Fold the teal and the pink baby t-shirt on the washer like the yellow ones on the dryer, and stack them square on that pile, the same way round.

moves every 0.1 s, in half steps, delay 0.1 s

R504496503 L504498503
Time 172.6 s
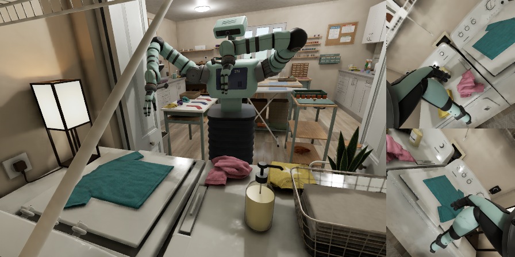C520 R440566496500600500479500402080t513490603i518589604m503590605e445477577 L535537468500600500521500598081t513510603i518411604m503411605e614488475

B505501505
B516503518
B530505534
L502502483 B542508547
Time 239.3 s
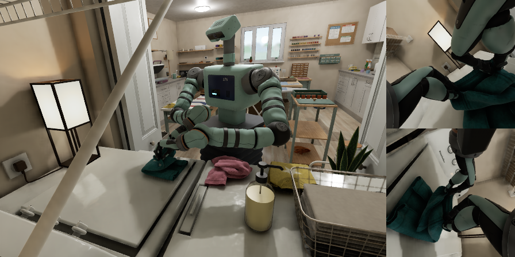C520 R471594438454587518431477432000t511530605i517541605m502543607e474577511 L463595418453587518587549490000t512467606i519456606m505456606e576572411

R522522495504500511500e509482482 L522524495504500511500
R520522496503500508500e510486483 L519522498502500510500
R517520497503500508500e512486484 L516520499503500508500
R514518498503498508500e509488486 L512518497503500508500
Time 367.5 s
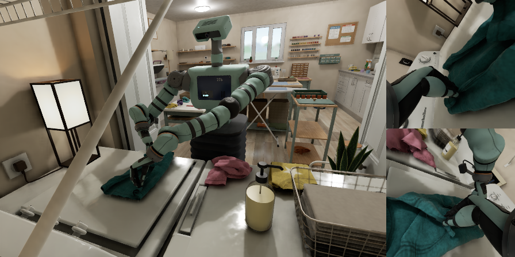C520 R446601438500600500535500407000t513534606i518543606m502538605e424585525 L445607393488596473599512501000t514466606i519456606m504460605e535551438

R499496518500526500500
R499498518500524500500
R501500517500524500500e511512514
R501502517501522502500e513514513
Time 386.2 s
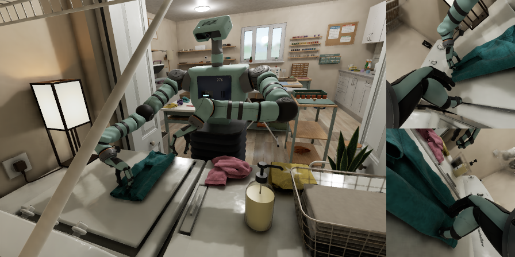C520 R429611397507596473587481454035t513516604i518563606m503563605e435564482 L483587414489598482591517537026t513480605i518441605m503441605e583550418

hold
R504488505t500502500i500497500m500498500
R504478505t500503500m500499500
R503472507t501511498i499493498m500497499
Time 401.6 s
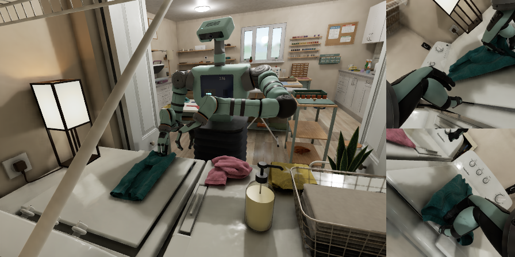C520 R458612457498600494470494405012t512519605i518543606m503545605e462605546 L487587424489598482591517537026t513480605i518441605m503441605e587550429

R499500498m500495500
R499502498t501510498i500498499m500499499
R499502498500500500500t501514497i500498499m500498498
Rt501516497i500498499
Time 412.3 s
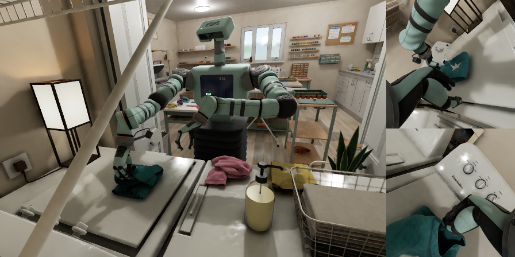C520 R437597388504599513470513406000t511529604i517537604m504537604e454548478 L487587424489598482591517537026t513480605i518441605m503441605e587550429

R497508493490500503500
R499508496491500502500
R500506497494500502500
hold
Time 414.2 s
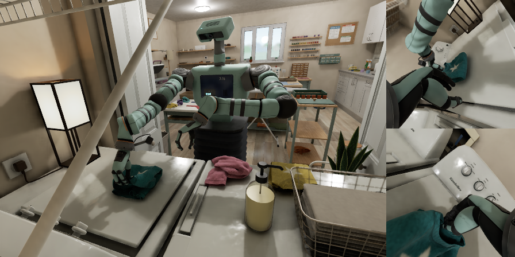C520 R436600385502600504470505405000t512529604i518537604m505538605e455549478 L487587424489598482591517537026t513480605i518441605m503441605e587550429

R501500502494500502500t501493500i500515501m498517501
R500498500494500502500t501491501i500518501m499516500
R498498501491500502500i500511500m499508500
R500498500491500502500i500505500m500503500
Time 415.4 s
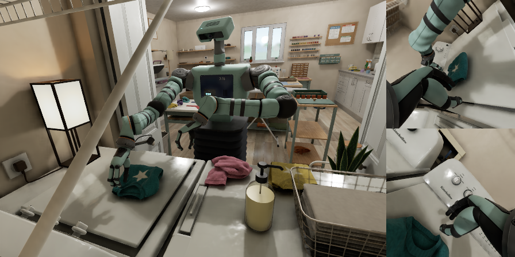C520 R434595381495599484472483405022t513522604i518557605m504556605e449559484 L487587424489598482591517537026t513480605i518441605m503441605e587550429

R493474516497482505500
R491472520498484504500
R489474524498484504500
R488474527498484504500
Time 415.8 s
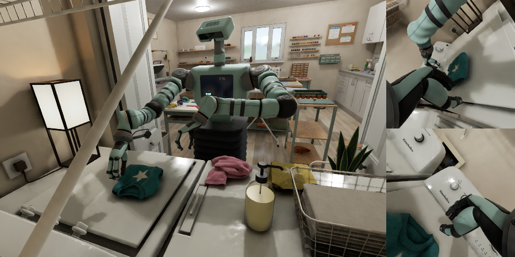C520 R432590384493598480484479403022t513522604i518557605m504556605e445562488 L487587424489598482591517537026t513480605i518441605m503441605e587550429

R487476528497486503500
R488478527497488503500
R488480527498488504500
R489480524500490503500
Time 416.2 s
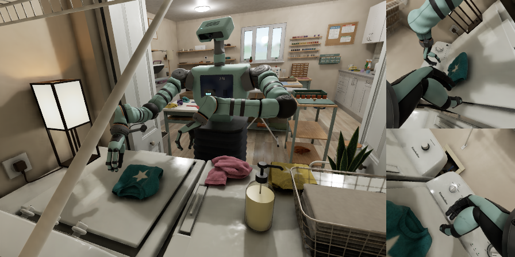C520 R429585390493597477495477403022t513522604i518557605m504556605e439564493 L487587424489598482591517537026t513480605i518441605m503441605e587550429

R491484520498492501500
R497488512
R501494507
hold
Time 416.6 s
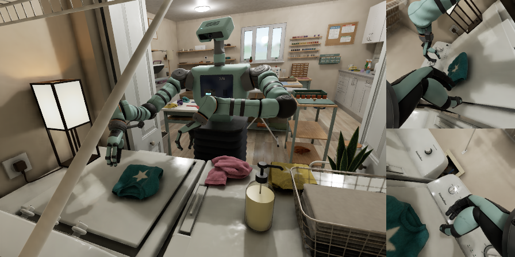C520 R427583393493597476500476403022t513522604i518557605m504556605e436565496 L487587424489598482591517537026t513480605i518441605m503441605e587550429

hold
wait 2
R502496499
R500496497
hold
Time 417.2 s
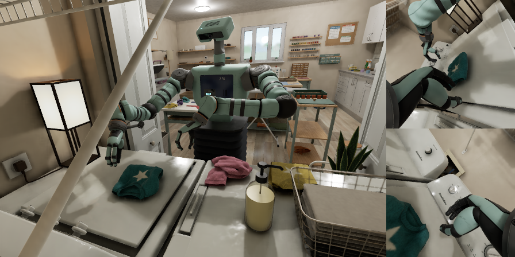C520 R427583393493597476500476403022t513522604i518557605m504556605e436565496 L487587424489598482591517537026t513480605i518441605m503441605e587550429

hold
hold
B503500500
B513500500
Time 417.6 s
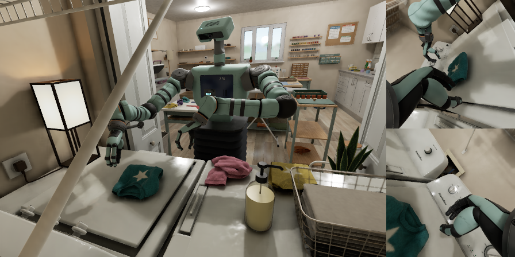C520 R427583393493597476500476403022t513522604i518557605m504556605e436565496 L487587424489598482591517537026t513480605i518441605m503441605e587550429

B524500500
R498504491 B529500500
B523500500
hold
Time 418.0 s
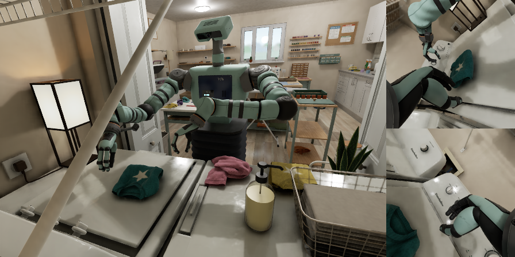C520 R423583383493597477500476403022t513522604i518557605m504556605e433564488 L483587415489598482591517537026t513480605i518441605m503441605e583550421

hold
hold
hold
hold
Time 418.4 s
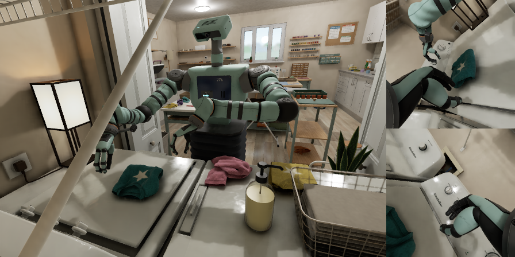C520 R424582384492597476500476403022t513522604i518557605m504556605e431565486 L484586415489598481591517536026t513480605i518441605m503441605e583550418

hold
hold
hold
hold
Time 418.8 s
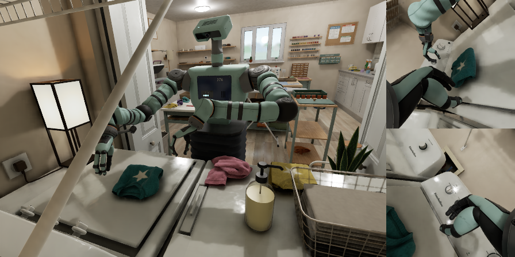C520 R423584381493597477500477403022t513522604i518557605m504556605e432564486 L483588413489598482591517537026t513480605i518441605m503441605e583550419

hold
R507494512501494502500t500495500i500504500m500504500 L501496502502500499500t500494500i500504500m500504500
R511498514503488500500t500490500i500510500m500510500 L498498491503502497500i500505500m500505500
R513500516503484500500t500485500i500515500m500515500 L496500485503504497500i500505500m500505500
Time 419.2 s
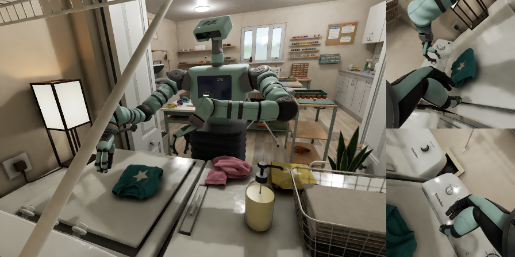C520 R424583384493597477503477403026t513520604i518559605m504559605e431565486 L483587414490598483592516537022t513478605i518443605m503443605e582550418

R513500520504482502500t500483500i500517500m500517500 L497500484503502497500t500496499i500502500m500501500
R516498523505480503500t500482500i500517500m500518500 L497498487506502498500t501489497i500506498m500503499
R518496526505478503500t500482499i500514500m500518500 L497498487505504496500t500498499i500502499m500501499
R518496529504476502500t500487499i500509500m500513500 L497500487505504496500t500494498i500505499m500503499
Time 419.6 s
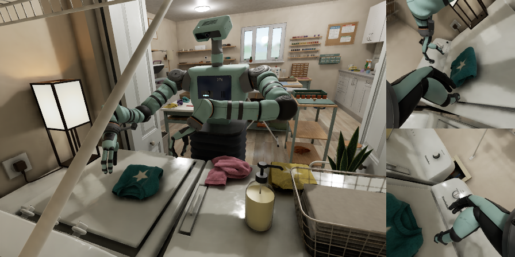C520 R427583388494598479517480404068t513500605i518580605m503580606e430566489 L482587410492599486593513535009t513469603i518449604m503447605e582549418

R519498531504474502500i500507499 L496502485505504496500t501491497i499506499m500504499
R519500531505472503500 L495502484506504495500t501489496i499507498
R521500529505470503500 L493502482507504497500t499508502i500496501m500499501
R522500531507468502500 L495504481507506497500
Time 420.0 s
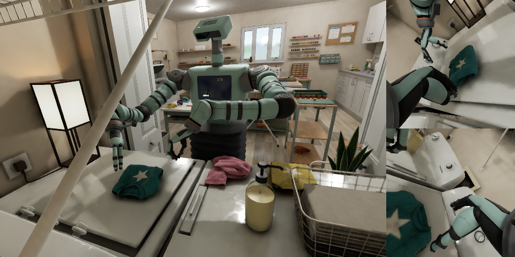C520 R431584394496598481537484409080t513490603i518589604m503590606e427567492 L481588407495599491594508532000t514463601i517454603m503451604e580547418

R522500534508468504500 L495504481506506495500t499510503
R520500535508468504500 L496506483506504495500
R522500537508468504500 L495506484506504495500
R524502537507466502500 L495506484506506498500
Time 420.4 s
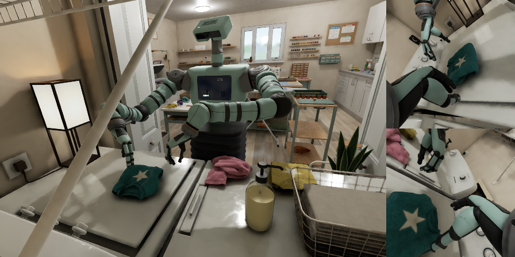C520 R435584401497599486559490420080t513490603i518589604m503590606e426566493 L479591402498600497596503529013t513474604i518448605m503448605e576546418

R523504538507466502500 L495508484504508499500
R521506539508468501500 L493510482502508499500
R524506542508470501500 L495512481500510500500
R527508543508468501500 L493516482500510500500
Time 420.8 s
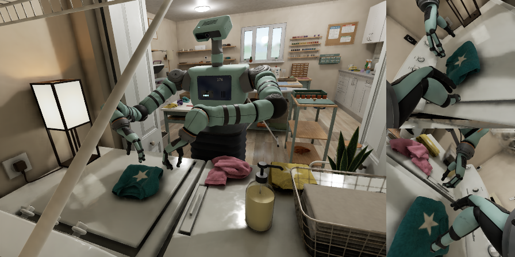C520 R440586410498600490577495436080t513490603i518589604m503590606e424566495 L477593398500600500597500523013t513474604i518448605m503448605e573547418

R527512543507468499500 L493518485500510500500
R521516539507470499500 L493516485500510500500
R518518535508472501500 L494516487498508501500
R516516526508472501500 L494518492497508500500
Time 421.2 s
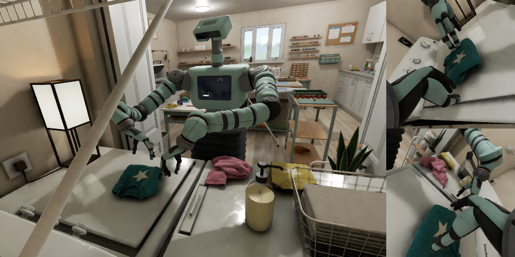C520 R445590418500600495590498456080t513490603i518589604m503590606e423567498 L476597394500600500599500515013t513474604i518448605m503448605e569549420

R512516518507472499500 L496518495499508498500
R509520511504480499500 L497516500500506500500
R504522505503488500500 L498514501
R503524503 L497512503
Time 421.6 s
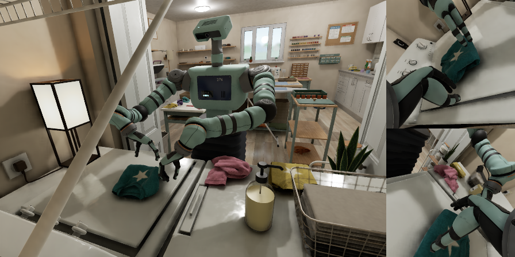C520 R447595422500600499596499472080t513490603i518589604m503590606e424567497 L474602393500600500599500510013t513474604i518448605m503448605e565552422

R503528503 L497512503
R503530503e517520496 L497512503
R503528500 L497510503
R501528502 L498510504
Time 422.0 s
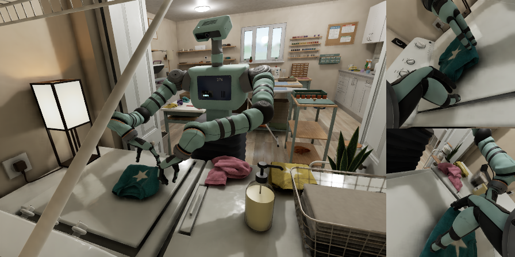C520 R447601422500600500596500473080t513490603i518589604m503590606e426570497 L473605393500600500599500511013t513474604i518448605m503448605e563553423

R501526502 L498508504
R501524502 L498506504
R504520502 L500506503
R504510502 L500502503
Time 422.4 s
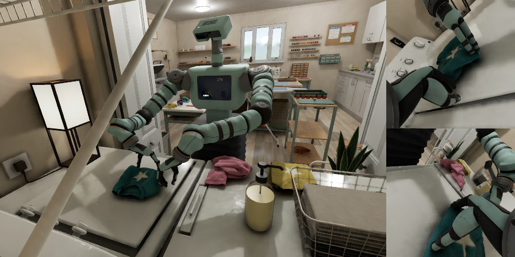C520 R447608422500600500596500473080t513490603i518589604m503590606e428573497 L472608393500600500599500510013t513474604i518448605m503448605e562555424

hold
hold
L504496502500502500500
hold
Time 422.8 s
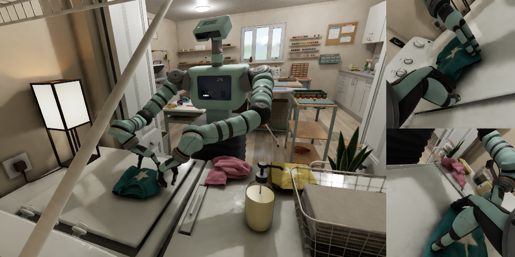C520 R447609422500600500596500473080t513490603i518589604m503590605e429574497 L472608393500600500599500510013t513474604i518448605m503448605e561555424

L501498502
L501498502
Rm500500499
R501498502
R501500502
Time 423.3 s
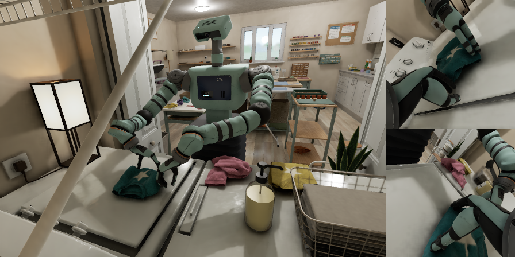C520 R447609422500600500596500473080t513490603i518589604m503590605e429574497 L472608393500600500600500510013t513474604i518448605m503448605e561555424

R501502502
R501504502
R501504502m500499501
R503504503
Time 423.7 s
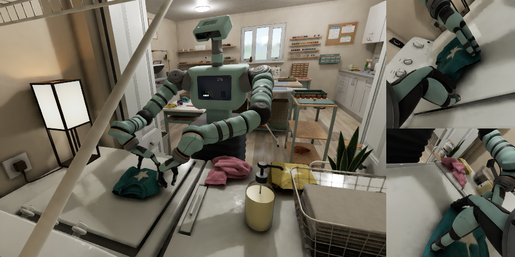C520 R447610422500600500596500473080t513490603i518589604m503590604e429574497 L472608393500600500600500510013t513474604i518448605m503448605e561555424

R503504503
R501504502
hold
R501502502
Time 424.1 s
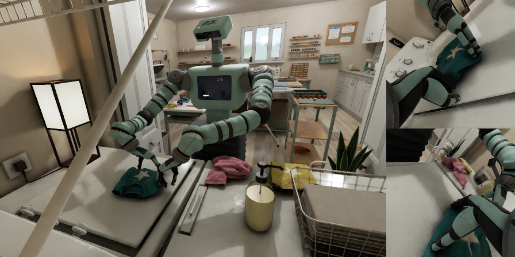C520 R447611422500600499596499473080t513490603i518589604m503591605e429575497 L472608393500600500600500510013t513474604i518448605m503448605e561555424

R501504502t500499500
R501504502m500498501
R501506502
hold
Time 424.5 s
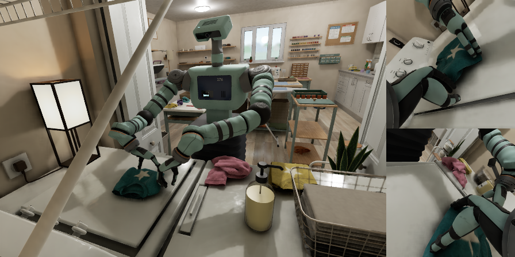C520 R447611422501600499596499473080t513489603i518589604m503591605e429575497 L472608393500600500600500510013t513474604i518448605m503448605e561555424

Rm500497501
Rt501500500
hold
Rt501501500
hold
R501506502
hold
L498500501
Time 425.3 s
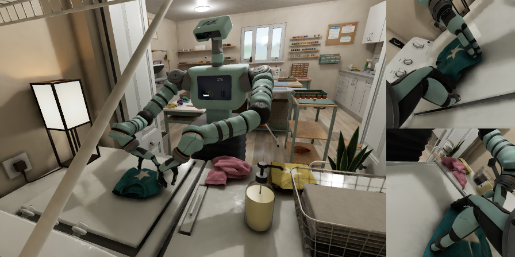C520 R447611422501600499596498473080t513490603i518589604m504590605e430575497 L472608394500600500600500510013t513474604i518448605m503448605e561555424

Rt499500500m500497502 L494504499
R500508503 L492506499
Rt499501500 L490506500
R501506502t500502500 L487502500500498500500
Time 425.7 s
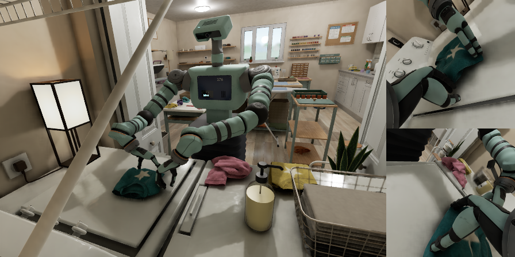C520 R447611422502600499596498473080t513489603i518589604m504590605e430575497 L470610393500600500600500510013t513474604i518448605m503448605e559555425

R501506502m499496501 L484500500
Rt500502500 L483498501
Rt500502500 L483498501
Rt500502500 L481498502
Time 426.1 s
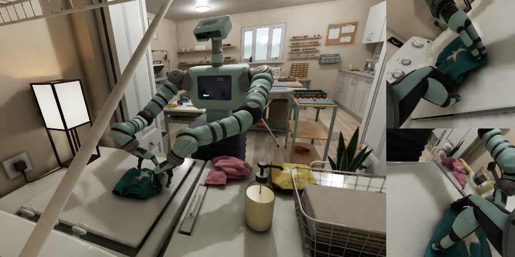C520 R447611422502600499596498473080t513491603i518589604m503590605e430575497 L466610393500600500599500510013t513474604i518448605m503448605e554555427

Rt500503500 L481496502
Rt500502500 L481496502
L484498503
L487498503
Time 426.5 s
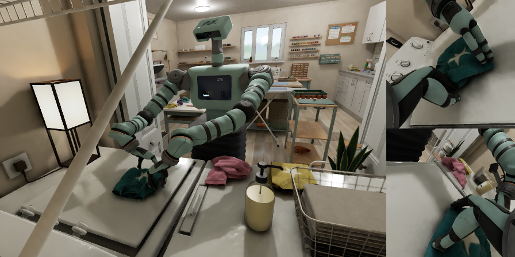C520 R447611422502600499596498473080t513494603i518589604m503590605e430575497 L462610394500600500599500510013t513474604i518448605m503448605e548554430

Rm500496501 L490496503
hold
hold
hold
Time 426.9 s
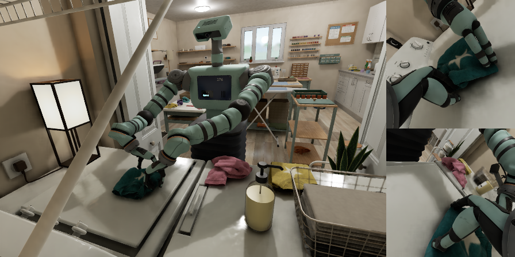C520 R447611422502600499596498473080t513494603i518589604m503590605e430575497 L460610394500600500599500510013t513474604i518448605m503448605e544553432

Rm500495502
hold
hold
R501508502
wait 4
R500506503
Rt500505503i500498501m500495501 Lt500502500i500497500m500497500
R501502502t499513502i500492501m500491500 L506496501t500508500i500491500m500491500
R501496502t499516501i500488501m500488500 L510496500t500513500i500486500m500486500
R501490502504500505500t499510499i500487500m500487500 L513494500t500512500m500488500
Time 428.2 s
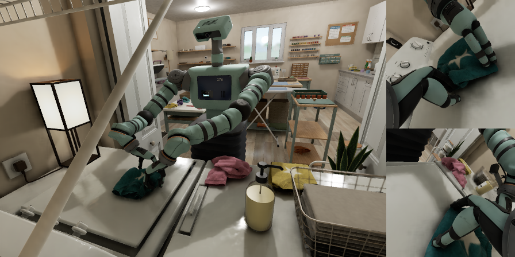C520 R447611422502600499596498473076t513498605i518586605m504589605e430575497 L460610394500600500599500510019t512476604i518445605m503445605e545553432

R501486502t500507499i500489499m500487500 L512490503
R501480502t500503500i500490500m500487501 L515488503i500497500
R503476503501500504500t500503500i500494500m500493500 L517488505501502502500
R503474503i500496500m500495500 L515486506
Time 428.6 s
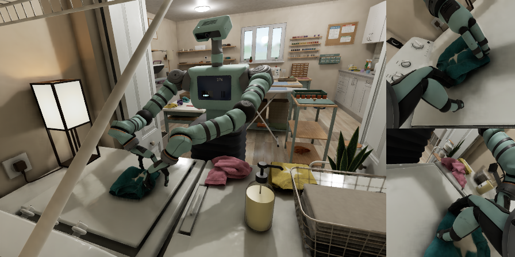C520 R447609422500600500596500473049t513510604i518570605m504573605e429574497 L462609393500600500599500510041t512488604i518434605m503433605e549554429

R503474500t500504500m500499500 L511482507
R500472500t501514498i499492499m500496499 L508478507500504500500
R494470499t502522496i499486498m500493499 L506472511500510500500
R486470498t500496500i500502500m500499500 L504466512500514500500
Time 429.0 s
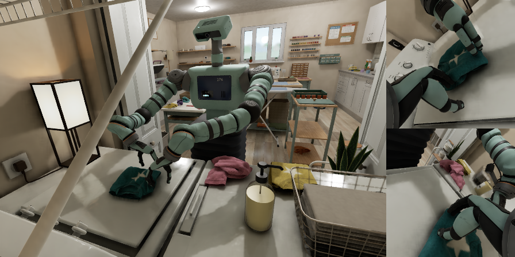C520 R447604422498600501596502473038t513516604i518565605m504568605e427571496 L464606394500600500600500508042t512488604i518434605m503433605e552553427

R479470496 L504462515500516500500e499480493
R474472493 L504464515500516500500
R474478493 L504470515500516500500
R475488492502500499500 L503482513501514502500
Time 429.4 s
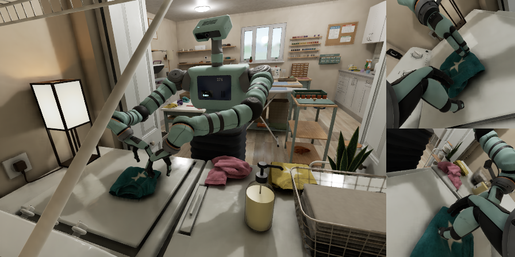C520 R442598420499600501596502473039t513514604i518566605m504566605e425567495 L464599397500600500600500497042t512488604i518434605m503433605e554550425

R477494490500500497500 L500490513501512504500
R478496489497500497500 L497494512501512504500
R477496490497502497500 L496494514501512504500
R478496489500502497500 L494496512501510504500
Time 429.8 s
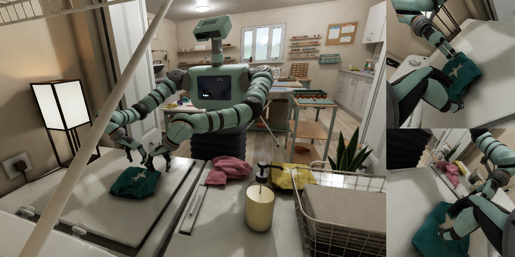C520 R436597418501600501596499473042t513512604i518567605m504567605e425563492 L464597399498600500599502487042t512488604i518434605m503433605e553550425

R480498491500500497500 L494496512501510504500
R483498491497500497500 L493496511501510504500
R484498490497502497500 L493496511500508503500
R488498492 L495496509500506503500
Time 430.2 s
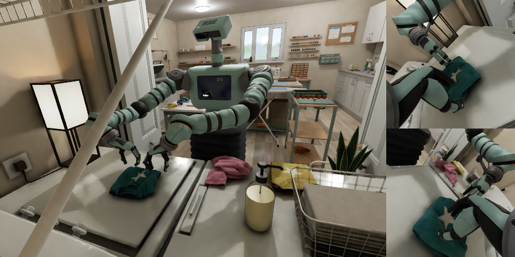C520 R431597415504600500596496473042t513512604i518567605m504567605e426560488 L462596401495600502598506479042t512488604i518434605m503433605e551550427

R491496495 L495496507500506503500
R495496497500500500500
R500496500
hold
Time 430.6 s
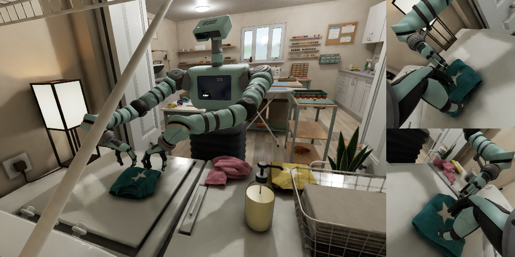C520 R428597413505600500596495472042t513512604i518567605m504567605e427557485 L460596402493600502597507475042t512488604i518434605m503433605e549550428

hold
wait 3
L505496503
hold
hold
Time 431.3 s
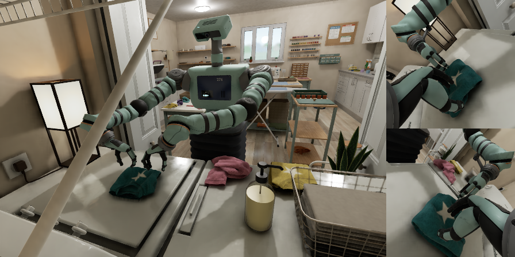C520 R428597413505600500596495472042t513512604i518567605m504567605e427557485 L460596403493600502597507475042t512488604i518434605m503433605e549550428

hold
R498498504t500501500 L501500504t500505500i500495500m500495500
R493502503t500507500i500496500m500498500 L497504505t500507500i500493500m500493500
R490504500498498501500t500502500i500498500 L495506507
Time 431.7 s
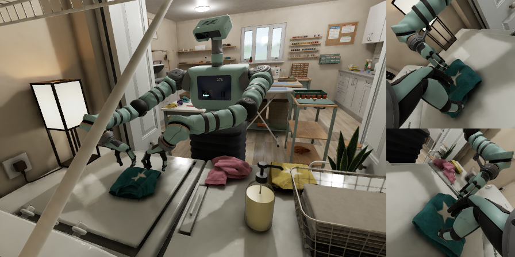C520 R427598413505600500596495472041t513513604i518567605m504567605e427557485 L460597403493600502597507475047t512490605i518431605m503431605e549551428

R487506500t500506500i500497500m500498500 L493508508499498498500
R488508502500498500500t500499500i500499500 L495512507
R491510502500496500500 L496516508500498500500
R494512502 L498518507500498500500
